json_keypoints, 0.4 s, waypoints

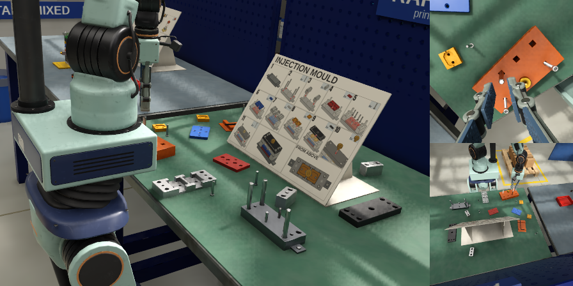R 251 286 126, 0 0 -100, -33 -94 0, 23. Base. Camera -287 -876 548, 52 76 -39, 84 -53 8
{"arm": {"points": [251.3, 286.2, 246.1, 258.1, 306.4, 126.1, 243.9, 265.8, 126.1]}, "base": [0.0, 0.0, 0.000]}

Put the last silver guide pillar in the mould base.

{"arm": {"points": [251.6, 285.4, 197.4, 258.4, 305.7, 77.4, 244.2, 265.1, 77.4]}, "base": [-0.1, 0.0, 0.000]}
